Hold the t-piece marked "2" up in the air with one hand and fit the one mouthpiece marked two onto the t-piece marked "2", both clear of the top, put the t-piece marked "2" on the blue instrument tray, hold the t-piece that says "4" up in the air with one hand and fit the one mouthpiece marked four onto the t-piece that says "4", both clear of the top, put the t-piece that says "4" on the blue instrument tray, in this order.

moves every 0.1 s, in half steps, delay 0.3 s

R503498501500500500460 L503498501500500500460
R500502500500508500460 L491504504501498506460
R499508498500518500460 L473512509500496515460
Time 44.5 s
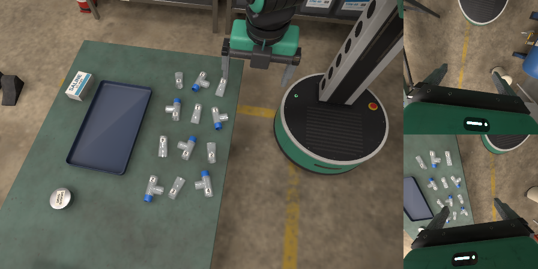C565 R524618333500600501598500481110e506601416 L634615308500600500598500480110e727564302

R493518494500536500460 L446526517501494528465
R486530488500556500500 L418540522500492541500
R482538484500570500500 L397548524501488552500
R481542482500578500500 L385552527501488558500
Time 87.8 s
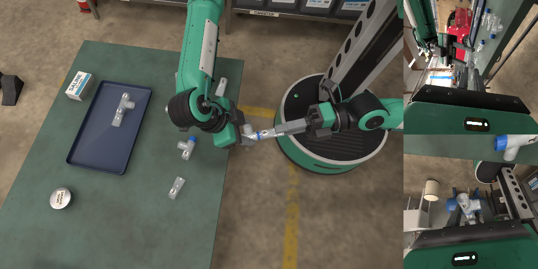C565 R526661322566575509488500599044e507607408 L541654321403520487520598502012e687658332

L497498503
L493500503
L487500501
L484502503
L483502501
L483502501
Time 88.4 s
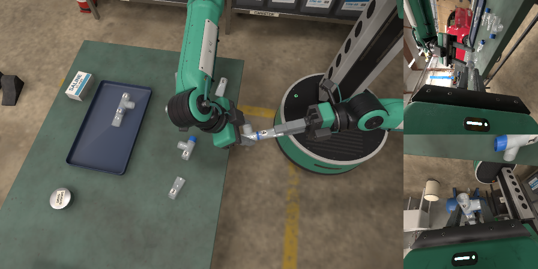C565 R526661322565575508488499599044e507607409 L541654321403520487519598502012e686657332

L486500502
L486500502500500500500
hold
hold
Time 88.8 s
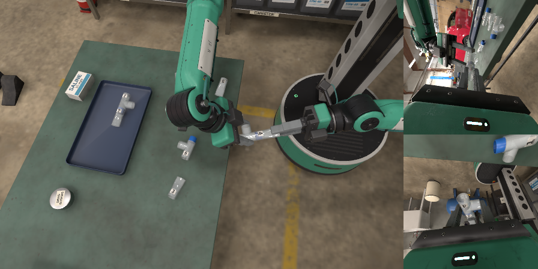C565 R525661322565576508488499599044e507607409 L539655320403519487519598502012e685656333

L499498503
L509498505
L511496506
L511496506
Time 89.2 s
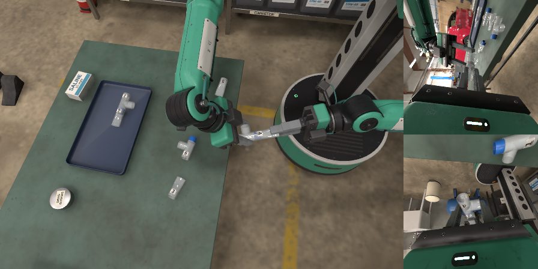C565 R525660322565576508488500599044e507607408 L539655320403519487519598502012e685657333

L509496505
hold
hold
L502496504500502500529
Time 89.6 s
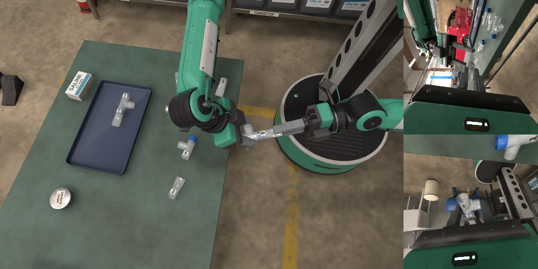C565 R527660322566575509487500599044e507607408 L541654321403519486519598502012e687658333

hold
L502498504
L501498502
hold
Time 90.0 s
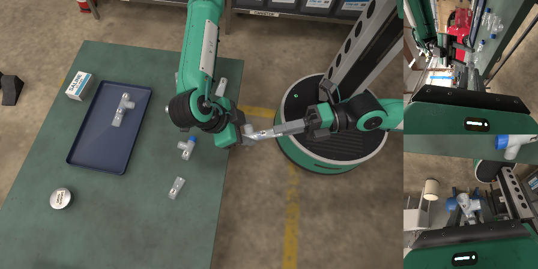C565 R527660322566574509487500599044e507607408 L541654321403519487519598502034e686657332

R501498502 L503496501
R492500501500498500500 L514496503
R479500502498492501500 L528492503
R456502504496478502500 L546488506
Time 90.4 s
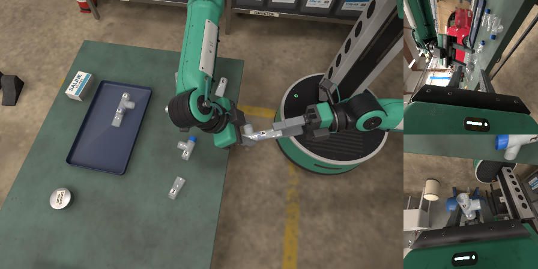C565 R527660322566575508488500599044e507607408 L540654321403520487519598502041e686657332

R435504506496460502500 L563486510
R424504511494442502500 L576484511
R419504515492428501500e524490414 L578482510
R428502515494434502500e522460419 L565484509
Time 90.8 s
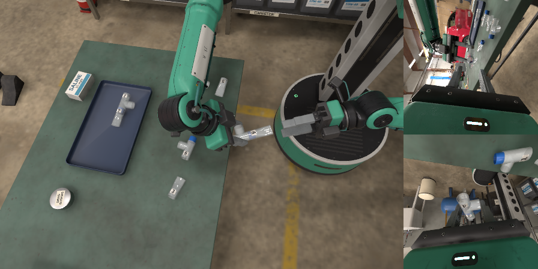C565 R517661322564575518471502596044e509609401 L550653322403520487520598502041e695660331

R438498513495444504500e519450429 L551488508
R440498513494448502500e523456438 L543488510
R428498514493438503500e526466433 L538490508
R414498513491428504500 L530492504
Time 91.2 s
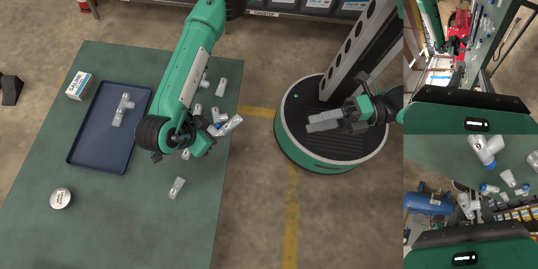C565 R501663325550576542430506572044e513603386 L564650323403520487519598502041e707664330

R405500512491420504500 L519494503
R405502512493420503500 L510498502
R404502510493420503500
R404502509491418504500
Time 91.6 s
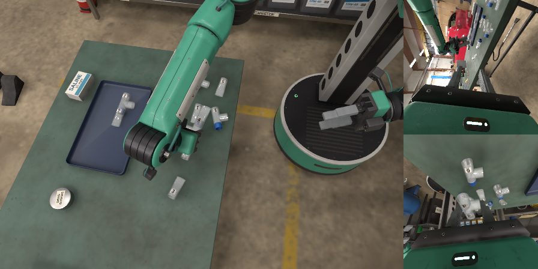C565 R483663327523579556404509527044e517598375 L570648324403519487519598502041e713664329

R405500506491418504500
R407500505491418504500
R407500501491420504500 L501498502
R407502501491420504500
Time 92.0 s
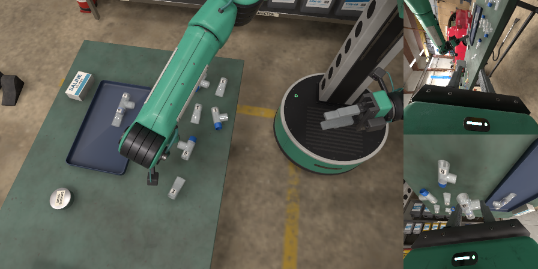C565 R461664328488583555406508467044e517596376 L570648324403520487519598502041e713665329

R406502499490418502500
R412502498490420502500
R428510498493434503500
R445522498494448502500
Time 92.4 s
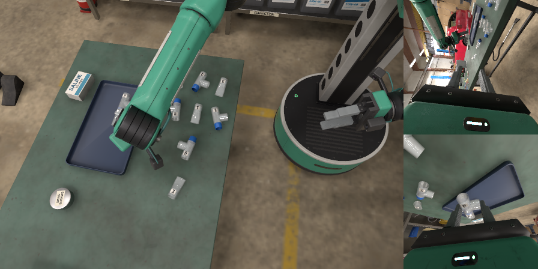C565 R440665328460586533442504419044e512594387 L570648324403520487519598502041e713664329

R466538497496466502500
R487548499496484502500
R498542501
R501526502
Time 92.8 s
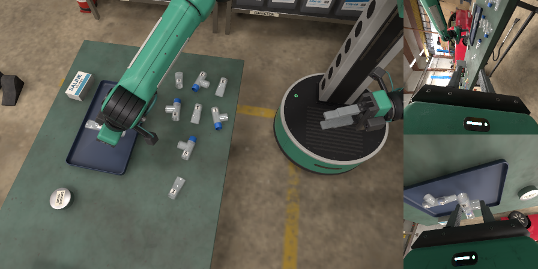C565 R427672327451586511478500402044e510596392 L570648324403520487519598502041e713664329

R503512503
hold
hold
hold
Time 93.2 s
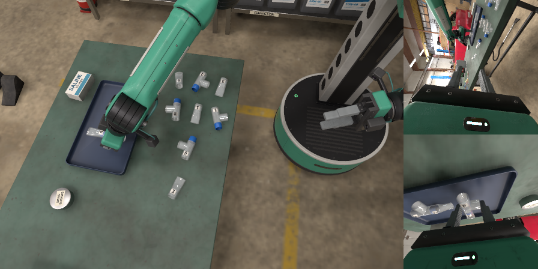C565 R427678327450586510479499402044e510600391 L570648324403520487519598502041e713664329

hold
hold
hold
R505494502
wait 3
R503498501
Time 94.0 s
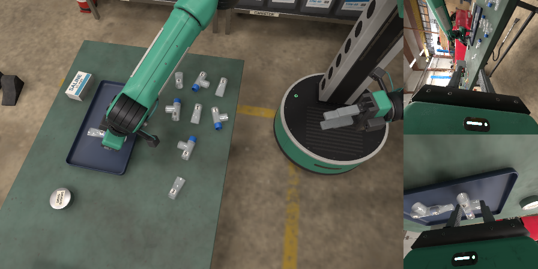C565 R427677327450586510479499402044e510600391 L570648324403520487519598502041e713664329

R503502501
R503506503
R503506503
R503506501500498500500
R503508501
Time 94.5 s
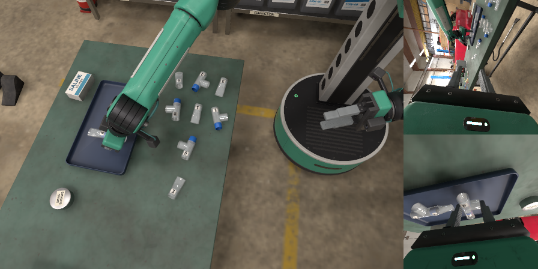C565 R427679327450586510479500402044e510600391 L570648324403520487519598502041e713664329

R505508502
R505508502501500502500
R503496503500500500500
hold
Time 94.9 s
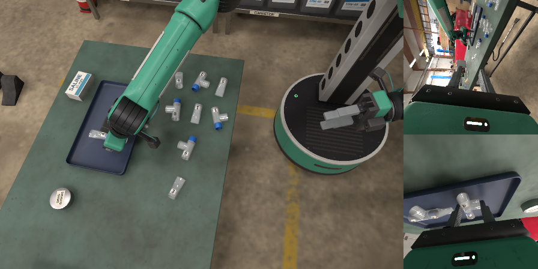C565 R427681327450586510480500402044e511601390 L570648324403520487519598502041e713664329

hold
hold
hold
hold
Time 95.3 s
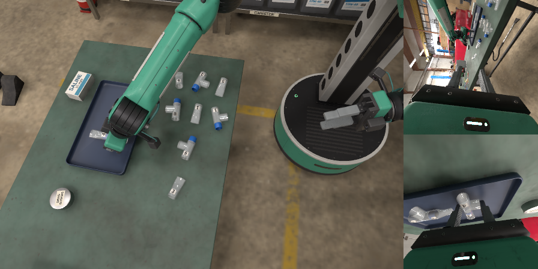C565 R427681327450586510480500402044e511601390 L570648324403520487519598502041e713664329

R503496501500500500518
hold
hold
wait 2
R505484502
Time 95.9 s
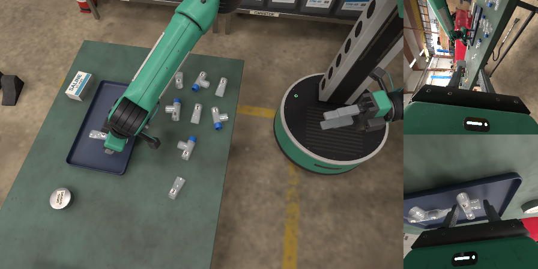C565 R427681327451586510480500402062e511602390 L570648324403520487519598502041e713664329

R505470502
R503446503
R502422504
R504410505
R505408502
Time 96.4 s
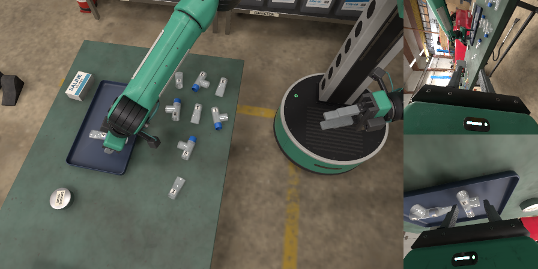C565 R427677327451586510480500402062e510599392 L570648324403520487519598502041e713664329

R503424503
R503446501
R503472503
R502488504
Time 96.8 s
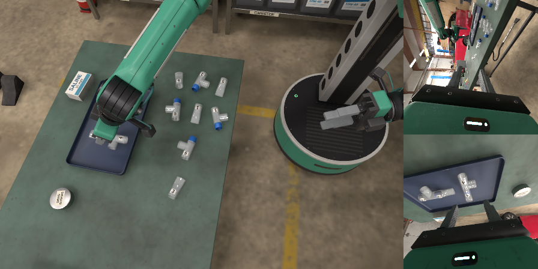C565 R427658327450586510480500402062e508592397 L570648324403519487519598502041e713664329

R502496504
hold
hold
hold
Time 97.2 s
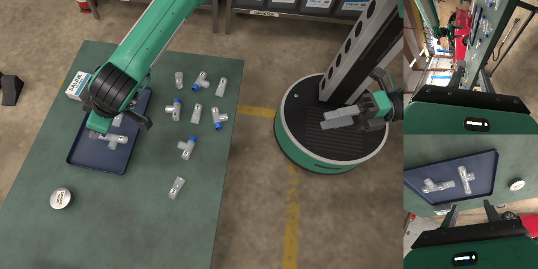C565 R427653327450586510480500402062e508591397 L570648324403520487519598502041e713664329

hold
hold
hold
hold
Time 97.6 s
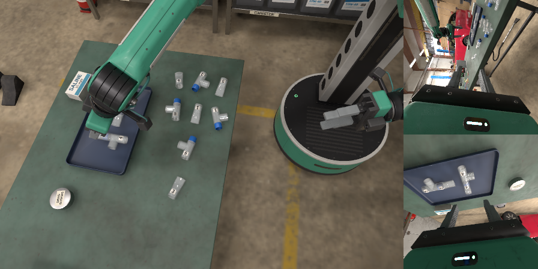C565 R427653327450586510480500402062e508591397 L570648324403520487519598502041e713664329

hold
hold
hold
hold
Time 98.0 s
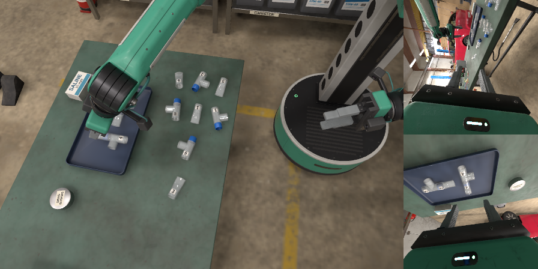C565 R427654327450586510480500402062e508591397 L570648324403520487519598502041e713664329

done
